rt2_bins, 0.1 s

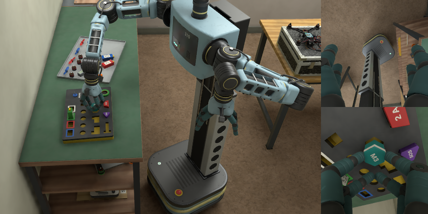R 514 -124 917, 12 10 -99, -63 77 0, 26, tips 19 -21 131, 19 22 131, -19 8 127, -19 -8 127. L 235 422 1173, 0 0 -100, 80 -60 0, 112, tips 19 66 131, 19 -66 131, -19 -66 131, -19 66 131. Base. Camera 821 1028 2046, -36 -62 -70, -88 48 3

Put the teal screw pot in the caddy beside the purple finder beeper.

0 128 128 127 128 128 128 228 128 128 128 128 128 128 128 128 128 128 128 128 128 128 128 128 128 128 0 128 128 128 128 128 128 128 128 128 128 128 128 128 128 128
